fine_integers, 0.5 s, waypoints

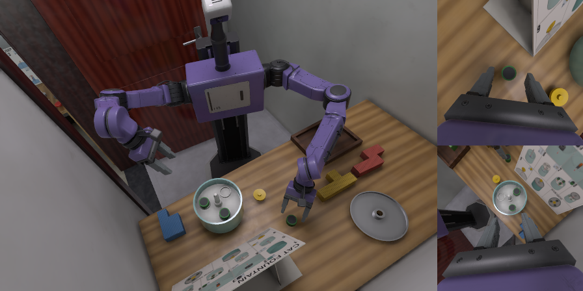R 535 -238 375, 11 42 -90, 97 -25 1, 48. L 652 146 73, 33 -26 -91, -60 -80 1, 66. Base. Camera 976 -56 983, -61 -3 -79, 14 98 -14
53541,-23792,37459,-22321,-17354,-5144,4822,65232,14556,7257,27832,-9279,6148,6596,0,0,0

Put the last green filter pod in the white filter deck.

53536,-23767,37421,-22328,-17348,-5135,4822,66077,13841,2786,27830,-9276,6150,6596,-1,0,0
